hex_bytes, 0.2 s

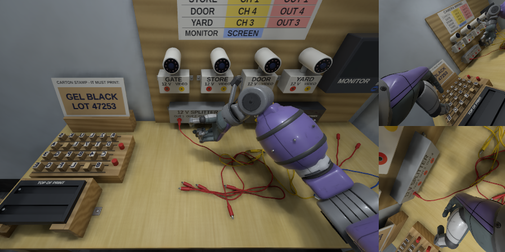R 2 359 374, -96 27 8, 28 94 19, 13, tips 17 27 107, 17 67 108, 6 43 74, -10 40 66. L -460 294 204, 14 93 35, -35 38 -86, 17, tips 15 -24 124, 16 -69 125, 6 -43 74, -10 -40 66. Base. Head 0 43. Camera 516, 0 68 74, 100 0 0

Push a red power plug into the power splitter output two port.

71871C76A79359268CDE4800800800800800800800800800800800800800800800800800800D26800800800800800800800800800800800800800800800800800
